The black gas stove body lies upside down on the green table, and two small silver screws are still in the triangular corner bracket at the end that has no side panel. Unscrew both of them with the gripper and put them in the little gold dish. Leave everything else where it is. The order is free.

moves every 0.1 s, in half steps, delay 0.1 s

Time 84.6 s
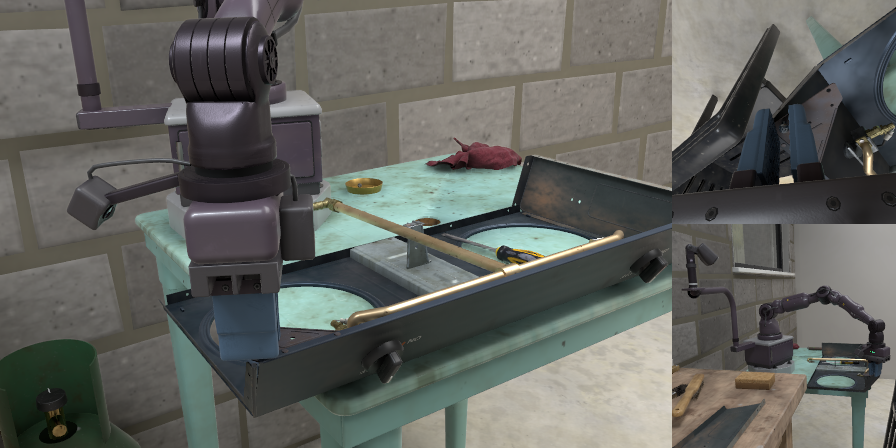C520 R482559351500600500509500600012e494482419

R500500500500602500500
R500500500500602500500
R500500500500592500500
R500500500500578500500
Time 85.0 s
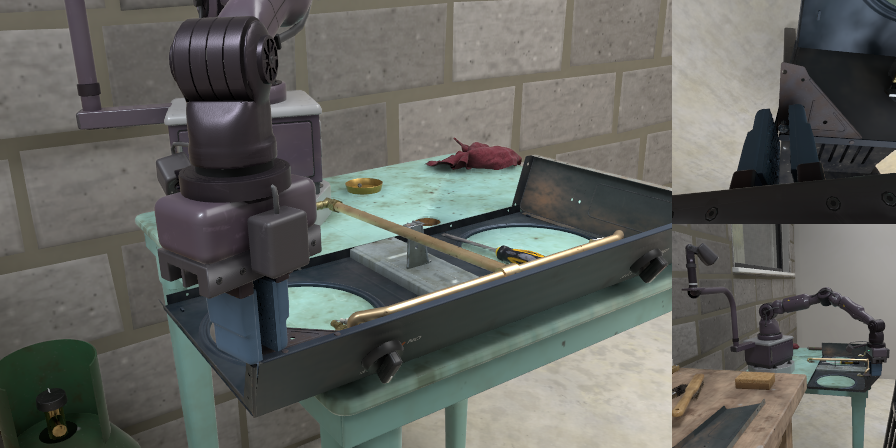C520 R482559351500600500576500564012e496484420

R500500500500556500500
R500500500500532500497
R500500500500504500497
R500500500500480500497
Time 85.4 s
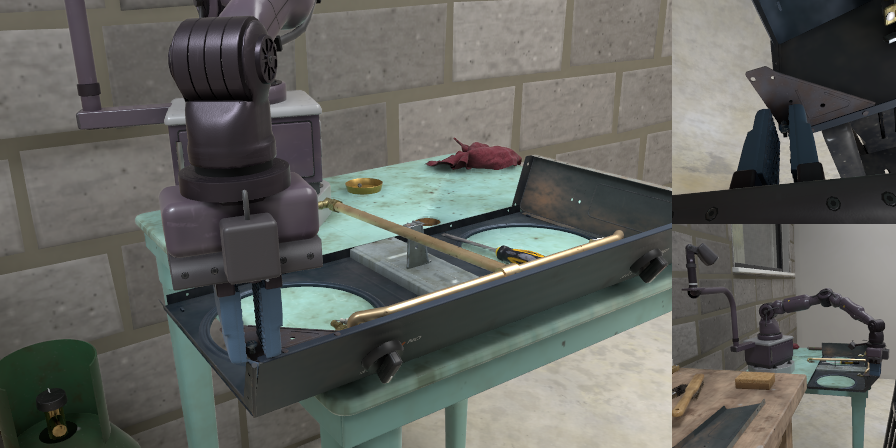C520 R482559351500600500597500526008e497485420

R500500500500454500500
R500500500500432500500e500498500
R500500500500414500500
R500500500500402500500
